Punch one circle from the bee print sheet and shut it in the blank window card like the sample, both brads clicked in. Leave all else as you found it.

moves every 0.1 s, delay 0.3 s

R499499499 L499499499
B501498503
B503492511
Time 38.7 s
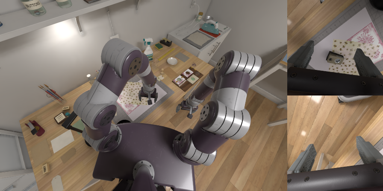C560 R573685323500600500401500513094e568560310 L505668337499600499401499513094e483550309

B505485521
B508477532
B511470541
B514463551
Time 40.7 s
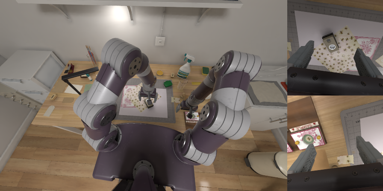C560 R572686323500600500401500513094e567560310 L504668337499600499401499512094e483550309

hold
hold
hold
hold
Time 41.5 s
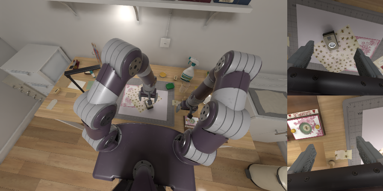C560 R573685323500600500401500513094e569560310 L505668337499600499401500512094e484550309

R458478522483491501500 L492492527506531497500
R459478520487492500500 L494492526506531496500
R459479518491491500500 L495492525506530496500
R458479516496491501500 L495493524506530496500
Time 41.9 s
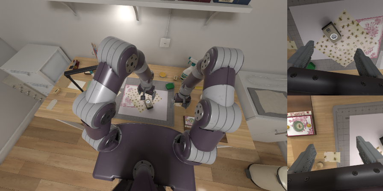C560 R559679330500597477400500502094e558559314 L503666346503600506412500548094e481550310

R457478516500491501500 L495493525505530495500
R456478515505490502500 L494492525504530495500
R456478513510490503500 L494492524503531494500
R455478511516490504500 L495493523503531494500
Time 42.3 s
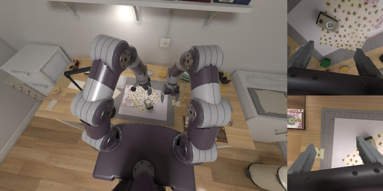C560 R541670338504594467401501489094e545559317 L501663358514599509443500582094e475550313

R455478509521490506500 L496492523502531494500
R457478507524491508500 L496492522501530494500
R463480505523492508500 L495493520501528494500
R477487502515495506500 L497496513501517496500
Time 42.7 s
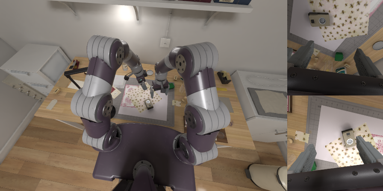C560 R522660344504599486404501474094e535553310 L499660369527596503487501599094e470553319

L499499504500505498500
R499499499 L501499500
hold
hold
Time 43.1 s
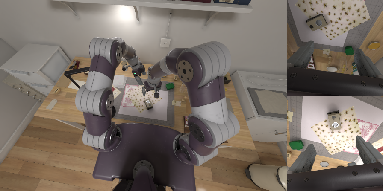C560 R509654346496599513406500465094e532545297 L497658377533594493519500598094e467559327

hold
R501499498 L500499498
R501499498
L501498498
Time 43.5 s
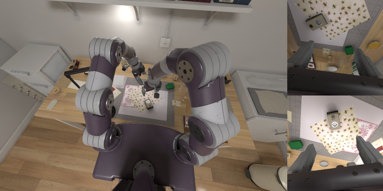C560 R509654346495599513406500465094e532545297 L497658377534594493519500598094e467560327

hold
L500499499
hold
R500500499 L500501499
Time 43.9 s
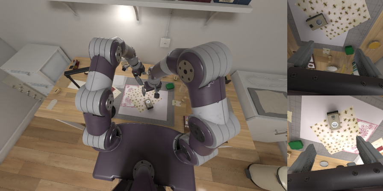C560 R509654346495599513406500465094e532545297 L497657376534594493519500598094e467559327

R500504499e499504501 L500505499e501505501
R500511499e499511501 L500510499e500512500
R501517499e500516501 L500516499e500517500
R501520499e499519502 L500521499e501520502
R500520499e499519502 L501521499e501519502
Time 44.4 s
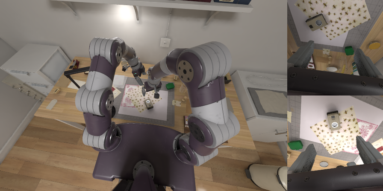C560 R509655346495599513406500465094e532544297 L497658376534594493519500598094e467559327

R500519499e499518501 L501518498e501518501
R500516499e500517500 L500515498e500517500
R500515499e500516500 L500515499e500517500
R500515499e500516500 L500516499e500517501
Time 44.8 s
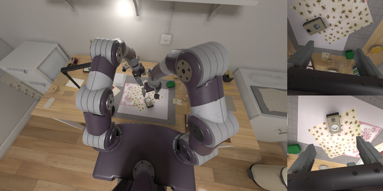C560 R509656345495599512406500465094e531545298 L497660376534594493519500598094e467559328

R500515499e500516500 L500515499e500517500
R500515499e500516500 L500515499e500517500
R500516499e500517500 L500515499e500517500
R500516499e500517500 L500516499e501518500
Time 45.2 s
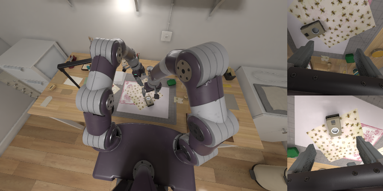C560 R509656346495599513406500465094e531545298 L497660376534594493519500598094e467560328

R501516499e500517500 L500517499e501518501
R501516499e500517500 L501516499e501517501
R500516499e500517500 L501516499e501517500
R500516499e500517500 L500515499e500517500
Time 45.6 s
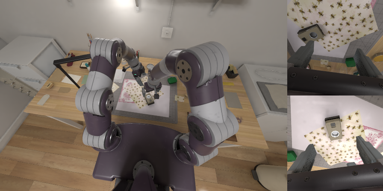C560 R509656345495599512406500465094e531545298 L497660376534594493519500598094e467560328

R500516499e500517500 L500515499e500517500
R500516499e500517500 L500516499e500518500
R500516499e500517500 L500517499e500518500
R500517499e500517501 L500517499e500518501
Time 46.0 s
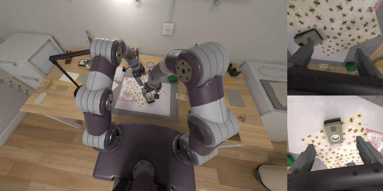C560 R509656345495599513406500465094e531545298 L497659376534594493519500598094e467559328

R500515499e500516500 L500515499e500516500
R501513499e500515499 L500512499e500515499
R501510499e501514497 L500509499e500514498
hold
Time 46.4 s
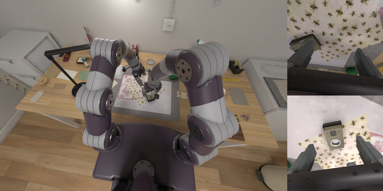C560 R509656345495599513406500465094e531545298 L497660376534594493519500598094e467560328

hold
hold
hold
hold
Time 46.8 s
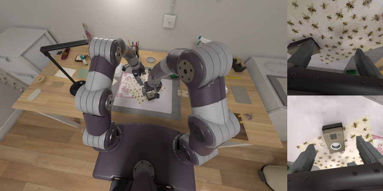C560 R509654345495599513406500465094e532545297 L497658376534594493519500598094e467560327

R500512500501500500480
R501525500
R501529500
R501527500500501500500
R501520499
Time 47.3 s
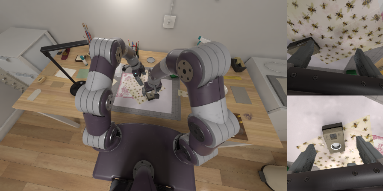C560 R509657346495599513406500465089e531546298 L497658376534594493519500598094e467560327

R501512499
R500507499
R500504500
hold
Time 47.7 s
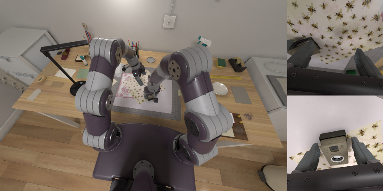C560 R510668346495599513406500466074e528552305 L497658376534594493519500598094e467560327

hold
R500499499500500500460
R500499499500500500460
R500500499500500500460
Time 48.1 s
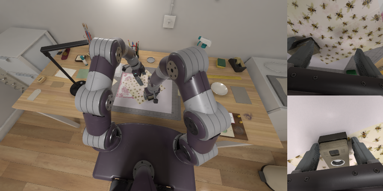C560 R510670346495599513406500466074e528554306 L497658376534594493519500598094e467560327

R500500499501500500490
R501500499501500500490
R501500499500500500490
hold
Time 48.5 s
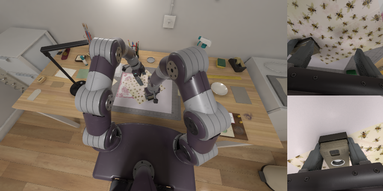C560 R510670346495599513406500466056e528554306 L497658376534594493519500598094e467560327

hold
hold
hold
R513488502499492499500
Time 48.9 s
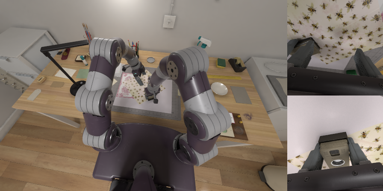C560 R510670346495599513406500466056e528553306 L497658376534594493519500598094e467560327

R528477505498484499500
R540479508497479499500 L501499499
R549488510496474497500
R552494512496472496500
R553496512497472495500 L502501499500500501500
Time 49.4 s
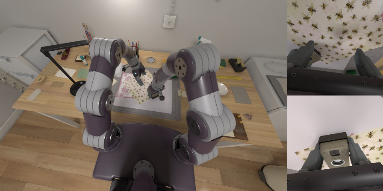C560 R518665348494599510413500451056e533551305 L497658376534594493519500598094e467560327

R552498512498472495500 L514506494501500506500
R552500512498472495500 L527510489503499511500
R546505510499476495500 L533512487503499514500
R536509508499482496500 L533513488503499514500
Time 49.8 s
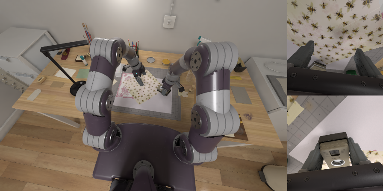C560 R540663353496600502441500420056e545550307 L498659376532594494519500598094e467560327

R520506504500489497500 L532513488503499513500
L530513488502498512500
L522514491502499509500
R499498500500500500500 L513515495501500505500
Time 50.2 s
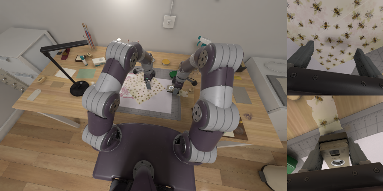C560 R556665357501600499467499405056e553554312 L510664372514599498518500598094e479561325

L505511497501500502500
L501505499
L499502499500500500500
hold
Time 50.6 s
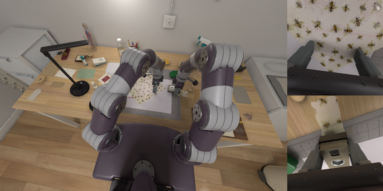C560 R558666358502600500471500404056e553555313 L521671368500600500516500599094e491568324

hold
hold
hold
hold
R499498500
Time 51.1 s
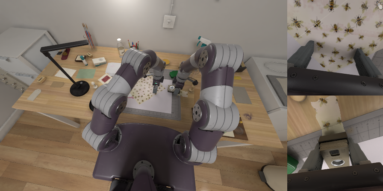C560 R558666358502600500471500404056e554555313 L521672368499600500516500599094e492569324

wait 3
L499501499
L499502499
L499503499
L499504499
hold
hold
L499504499501499500492
hold
hold
L499504500
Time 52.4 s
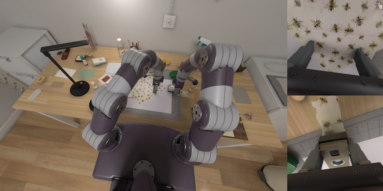C560 R558665358502600500471500404056e554555313 L521672368499600500516500599094e492569325

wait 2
L499503500500500496500
L499502500499500489500
L498502499498500484500
L498503499498500483500
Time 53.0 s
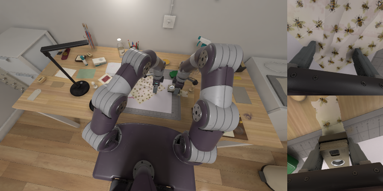C560 R558665358502600500471500404056e554555313 L521672368499600500516501599086e492569325

L498503500498500483500
L498504500498500483500
L498504499498500482500
L498504500498500482500
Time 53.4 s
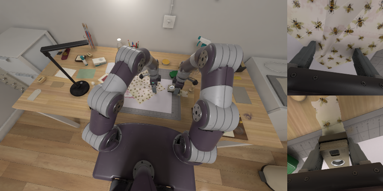C560 R558665358502600500471500404056e554555313 L521671368516599497516500599086e485567326

L498505500498500483496
L498505500498500483500
L498506500499500486500
hold
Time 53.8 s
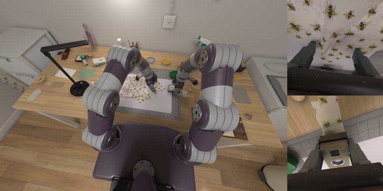C560 R558665358502600500471500404056e554555313 L521671368540591493516501599086e478568329

L499507499
hold
hold
R499499500
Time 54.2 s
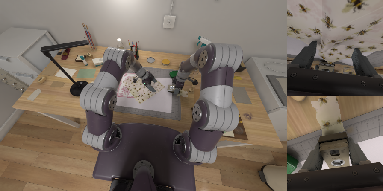C560 R558665358502600500471500404056e554555314 L521670368559580490516501599083e473571331

hold
hold
hold
R497499500
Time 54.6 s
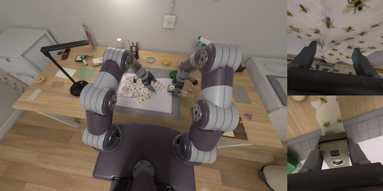C560 R558665358502600500471500404056e554555314 L520670368559580490516501599083e473571331

R493498500 L499506499
R492498500
R493498500500500501500 L498506499
R495498500
hold
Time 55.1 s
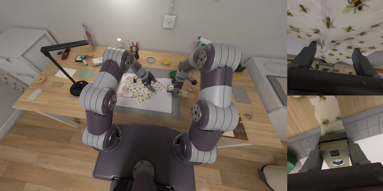C560 R556665358502600500471500404056e553555313 L520670368559580490516501599082e473571331

hold
hold
hold
hold
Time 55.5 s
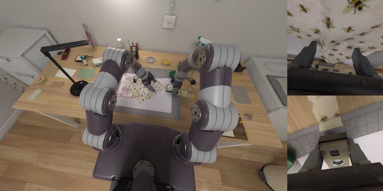C560 R554665358501600500471500404056e552555313 L520670368559580490516501599082e472571331

R498499499
R496498500
R496498500
R496498500
R496499500
R496499500
R496499501
